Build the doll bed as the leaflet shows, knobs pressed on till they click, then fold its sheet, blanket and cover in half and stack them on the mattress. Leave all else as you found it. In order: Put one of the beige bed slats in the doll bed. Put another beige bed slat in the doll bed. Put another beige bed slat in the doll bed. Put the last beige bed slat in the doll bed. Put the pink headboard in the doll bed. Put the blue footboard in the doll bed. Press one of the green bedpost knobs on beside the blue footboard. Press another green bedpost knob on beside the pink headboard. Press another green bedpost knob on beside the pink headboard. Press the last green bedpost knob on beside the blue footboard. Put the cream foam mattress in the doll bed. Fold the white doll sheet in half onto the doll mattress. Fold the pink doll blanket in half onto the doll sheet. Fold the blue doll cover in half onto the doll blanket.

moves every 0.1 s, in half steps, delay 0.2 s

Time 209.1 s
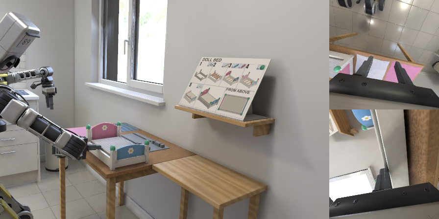C510 R418621599580510559492599494000e410592509 L330581650507600505440500580060e256543654

hold
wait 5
R494490498502498498500e504494504
R486478498506496494500
R478464495510496488500
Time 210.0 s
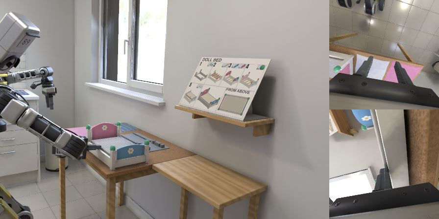C510 R418621599580510559492599494000e410591509 L330581650507600505440500580060e256543654

R472454493514492484500
R474442497512486482500
R484436506510480482510
R504440518502474484508e530450483
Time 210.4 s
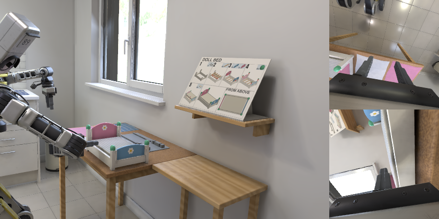C510 R413614598578500563500600501000e411590509 L330581650507600505440500580060e256543654

R523450529496470486500
R533452531492468486500
R533450529492468488509
R527442525496468488500
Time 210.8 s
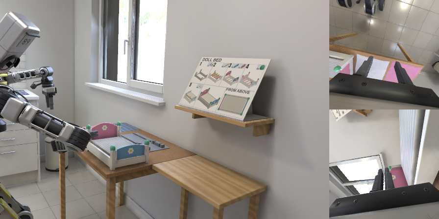C510 R413601602564490576511599504006e417581505 L330581650507600505440500580060e256543654

R524438519500468488504
R516436510502468486500
R508436504504470484503
R498438500504470482500
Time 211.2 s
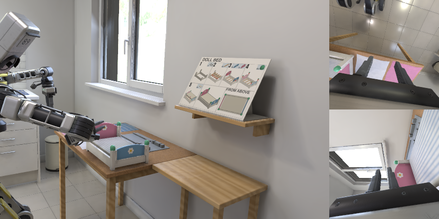C510 R420589607543487589520598505019e423568497 L330581650507600505440500580060e256543654

R490442496504472482504e505460468
R482448492504474480500
R478454489505474478503
R474462487503474476500
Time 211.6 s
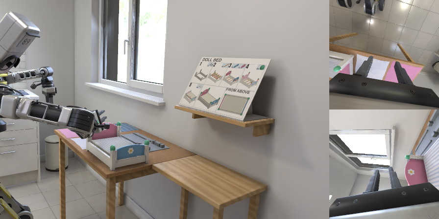C510 R420575607521480596530595513026e424559490 L330581650507600505440500580060e256543654

R472470485501476476503
R468478485501476474500 L502500498500496500500
R468482485501478474503 L506500496498494500500
R468488485499480474500 L510500492498490500500
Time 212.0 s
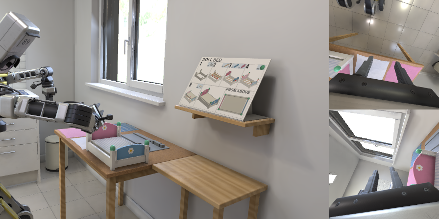C510 R414567604499477597542588522032e424554484 L330581650507600505440500580060e256543654

R466494485497480472503 L512502488498484498500
R468500485495480472500 L514502486496480498500
R468504487495480472503 L518500484496478498500
R470506489495482472500 L518500484496478498500
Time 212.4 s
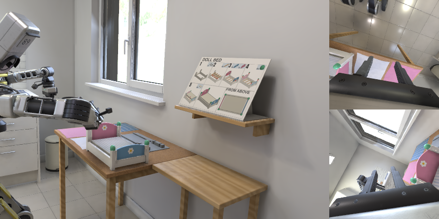C510 R407564601479480596555578528038e424549482 L331582648507600505433501575060e258542655

R470508489495482470503e498460508 L518502482496478498500
R472512489495482470500 L518502482496478498500
R474514489493482472503 L518502484496478498500
R476516489491482472500 L520500484496478498500
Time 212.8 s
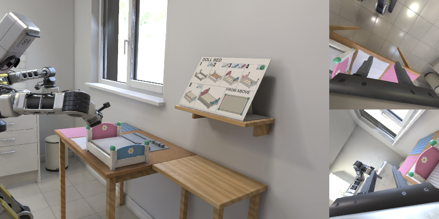C510 R401566598463491592567566534044e423541482 L335582644508600503422504562060e261541656

R478518489491482472500e498478508 L518500482496478498500
R480522492491484472500e498482506 L518502482496476498500
R484524492491484472505e498480510 L518502484496476498500
R484524492487484472500e496474512 L520502484496478498500
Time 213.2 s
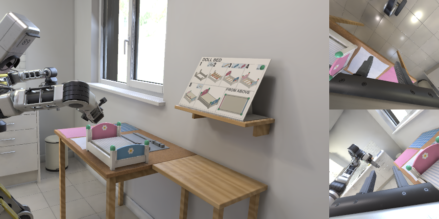C510 R395569596450505586575553540047e422535484 L339582641509600502413507548060e266540657

R488524492487486472503e494470514 L518502484496478498500
R490528492485486472500e494470516 L518502484494478498500
R494528492485486472503e494470518 L518500484494478498500
R498528492483488474500e492468520 L520500484496478498500
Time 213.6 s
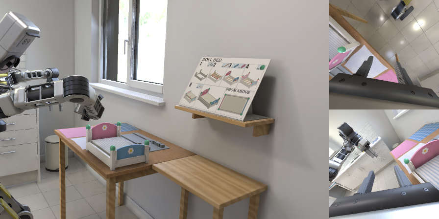C510 R392575594443527578580539545055e421528487 L344583637510599500405510530060e271539658

R500528490483490474500e490466520 L518502482496478498500
R502526490483490472500e487462522 L518500484496478498500
R504524492483492472500e485462524 L518500484496476498500
R506524492481492472500e483462526 L520502484496476498500
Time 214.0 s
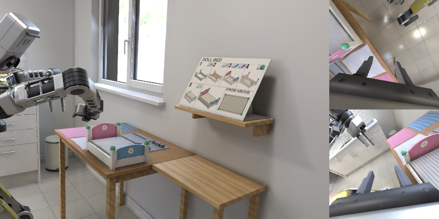C510 R392581592444545570583529548058e420523490 L348583634512599499402512515060e274538658

R506522490481492474503e481460528 L520502484496478498500
R508520488481494474500e479458528 L518500484496478498500
R508516488479494473500e475458529 L518502482496478498500
R506514486479494471500e473458529 L518502482496478498500
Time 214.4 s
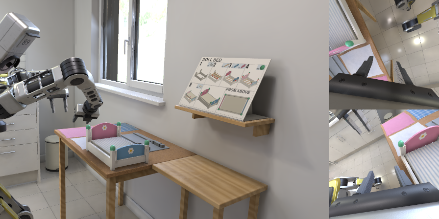C510 R393586590452565559585518550061e416515495 L352583630513599498401513497060e278537659

R506510486479494471500e469458529 L520500484496478498500
R506506484479494473500e467458529 L520500484496478498500
R504504484479494473500e465460529 L518502484496478498500
R504502482479494473500e465462527 L518502484496476498500
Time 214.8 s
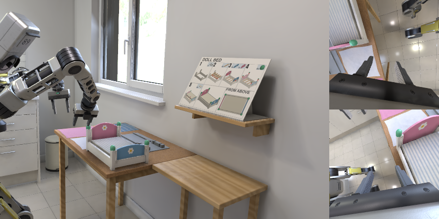C510 R395589587465582546585508552061e411506501 L356583627515599497403514480060e283536659

R504498480479494473500e463464523 L518500484496476498500
R505494478481496474500e461466521 L520500484496478498500
R503490478481496474500e462470519 L520500484496478498500
R505488478479496473500e464472517 L518502484496478498500
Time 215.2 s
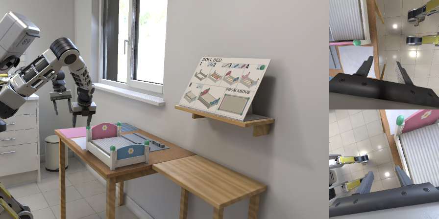C510 R396589583480593530584500555061e403497507 L360583623517599497408515463060e287535659

R505484478481496474500e466476515 L518502484496478498500
R504484480485496476500e472480509 L516500486496480498500
R504486484486498480500e482488508 L512500488496484500500
R504490490490498486500e492494504 L508500492498490500500
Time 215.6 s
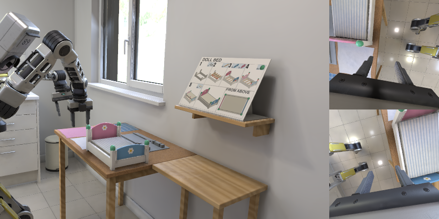C510 R397586579499599516581492558061e395491510 L364584620519598497416515448060e292534658

R502492494494498492500e496498500 L506502496500494500500
R500496496498500496500e498500500 L504500498
hold
R500500500500500500500
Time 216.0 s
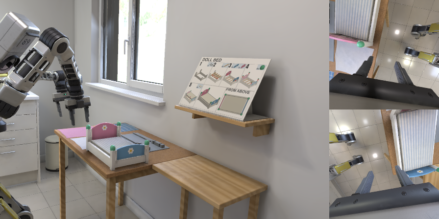C510 R398584576510599509579487560061e393490511 L367584618519598498421514440060e295533658

hold
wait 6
B501500504
B501500512
B502500522
